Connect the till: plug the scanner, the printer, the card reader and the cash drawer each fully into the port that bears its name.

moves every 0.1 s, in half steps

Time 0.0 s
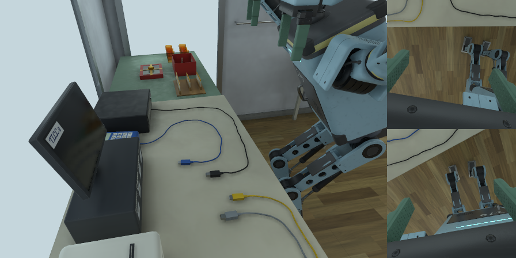C534 R551538468501600500507500600110e567509538 L557541390499600499507501600110e619511352

L500500500500500500460
R497502501 L497510496500500500460
R495504502 L494524490499500502460
R491510504 L487546482500498504460
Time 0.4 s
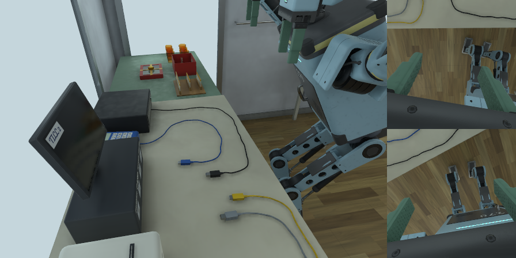C534 R550538468501600500507500600110e567510538 L556544389499600499507501600077e619512350

R487514507 L479566471501496507461
R483516507 L474582467500496509500
R483518507 L474588464499496511500
R483518507 L473592461500494513500
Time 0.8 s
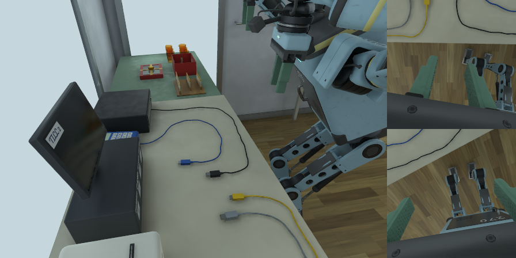C534 R547542470501600500507500600110e565512540 L551562381491600499504501600038e618524342

R485514508 L471592460500492513500
R490510506 L472590463500494513500
R495506502 L473588466500494513500e508570475
R497502501 L471588465499494515500e526534489
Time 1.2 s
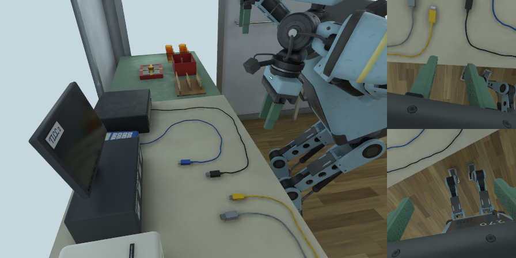C534 R545544471501600500507500600110e564513541 L544582373481598499499500600038e618542334

L473588461499494515500e534504499
L474592459500494513500
L474592459498494513500
L475590460498494513500
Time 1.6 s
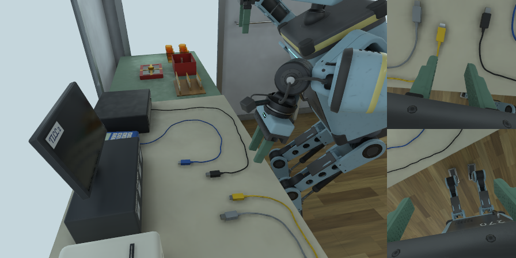C534 R545544471501600500507500600110e564513541 L539599366472596498495500600038e623543334

L476586463499496511500
L481572468499496506500
L485552477500496504500
L492530485
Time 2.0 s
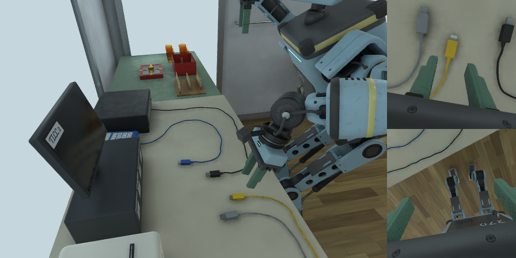C534 R545544471501600500507500600110e564513541 L534615359466594498492500600038e622545333

L498512495499500502500
hold
hold
hold
L494514499
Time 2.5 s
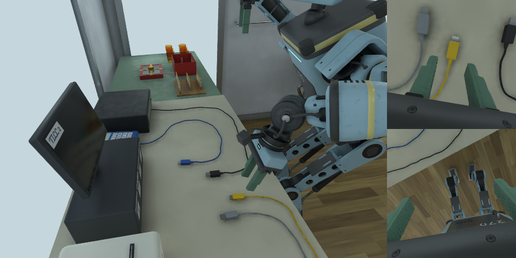C534 R545544471501600500507500600110e564513541 L534616359466594497492500600038e622545333

L488532501
L483550503
L481560502
L487552500
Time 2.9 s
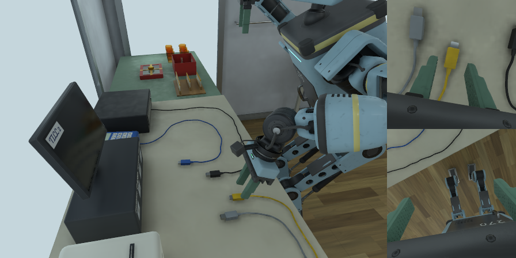C534 R545544471501600500507500600110e564513541 L531624359466594497492500600038e617551332

L491534500
L496514500
L500504500
hold
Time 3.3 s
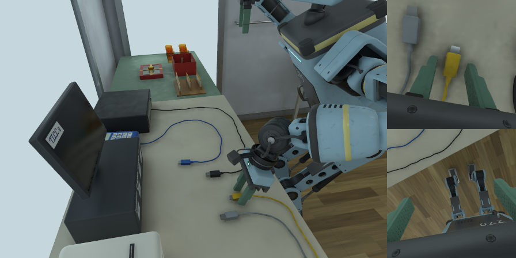C534 R545544471501600500507500600110e564513541 L529630359466594497492500600038e615553332

hold
L500500500500500500462
hold
hold
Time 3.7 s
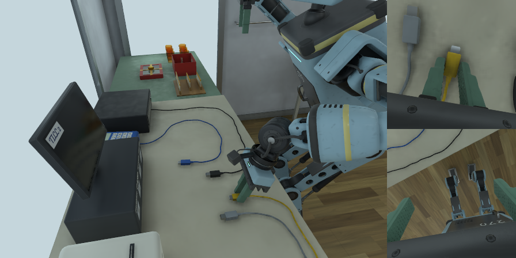C534 R545544471501600500507500600110e564513541 L529630359466594497492500600017e615553332

hold
L500498500
L496484503
L488464505
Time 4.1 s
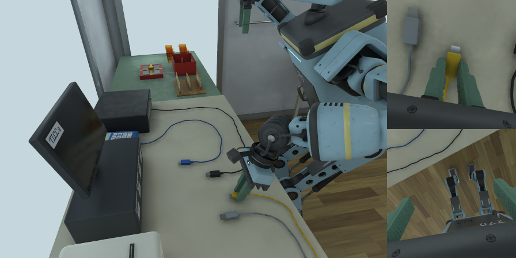C534 R545544471501600500507500600110e564513541 L529628359466594497492500600017e615553332

L475440510
L460428517
L437436526500498500500
L418456532501496498500
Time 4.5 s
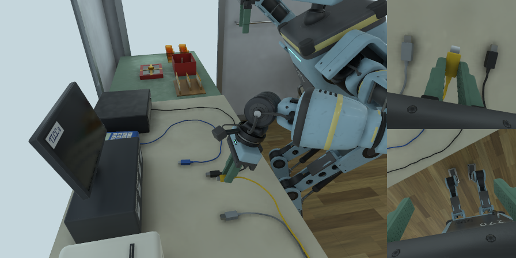C534 R545544471501600500507500600110e564513541 L518614364466594497491500600017e609561331

L405478537500494500500e383628532
L401494539500494500500e381602549
L399500543497494501500e384574560
L399502543497494501500
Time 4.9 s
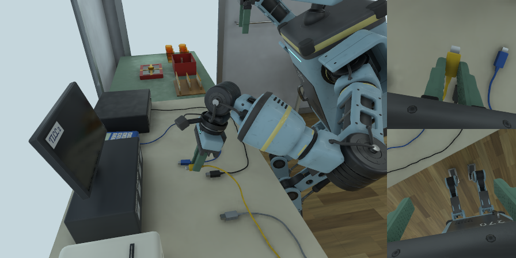C534 R545544471501600500507500600110e564513541 L497612372466594496487500599017e584584341

L399504538497494501500
L399510534
L411522524499498502500
L424530513499498502500
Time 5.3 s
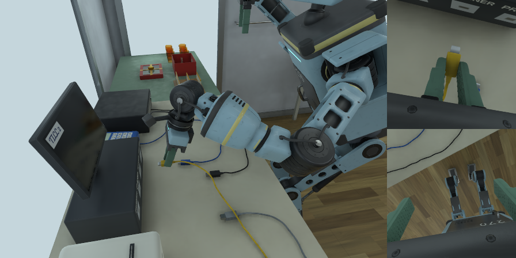C534 R545544471501600500507500600110e564513541 L479614378467594495484500599017e564590355

L443530502
L463524497
L482516495
hold
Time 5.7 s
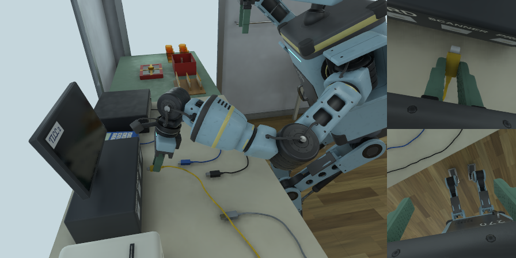C534 R545544471501600500507500600110e564513541 L470619378466594494484500599017e559590361

hold
hold
L497500496
L494498495
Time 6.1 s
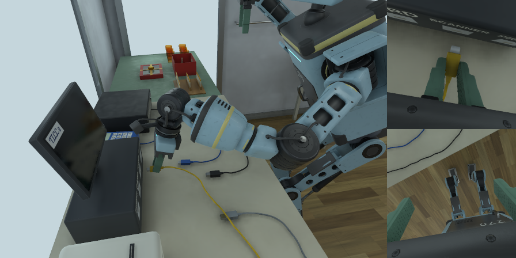C534 R545544471501600500507500600110e564513541 L470619378466594494484500599017e559590361

L492496494500498500500
L490498493
L487498495
L484498496
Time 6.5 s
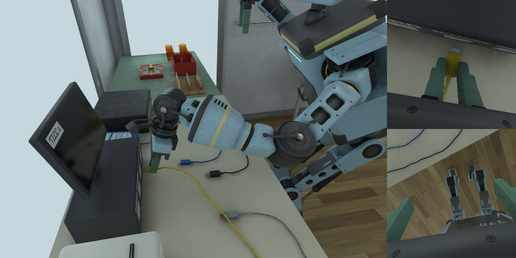C534 R545544471501600500507500600110e564513541 L467618376466594494483500599017e557589363

L481500497
L481502497
L481500497
L481500497
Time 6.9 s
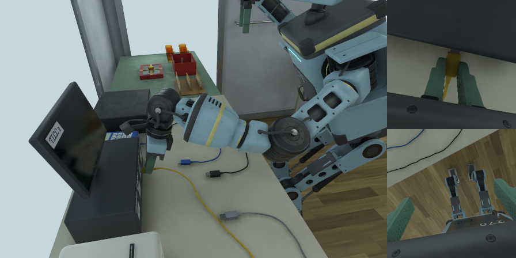C534 R545544471501600500507500600110e564513541 L464618376467594494483500599017e555588366

L475500496
L471502494
hold
L479502496
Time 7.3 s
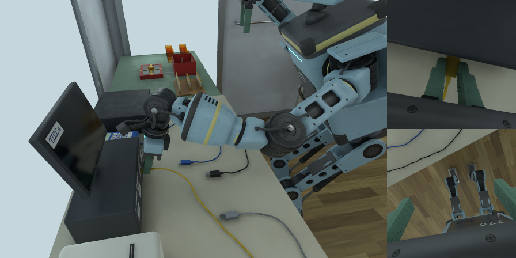C534 R546544471500600500507500600110e564513541 L463618375469595494483500599017e553587368

hold
hold
L486502497
L492502498
L497502501
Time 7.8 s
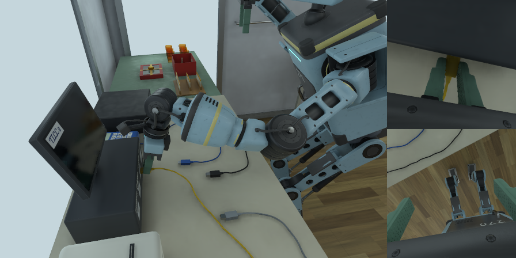C534 R545544471501600500507500600110e564513541 L463618375468595494483500599017e553587367

L502502501
L504500502
hold
hold
L502500501500500500521
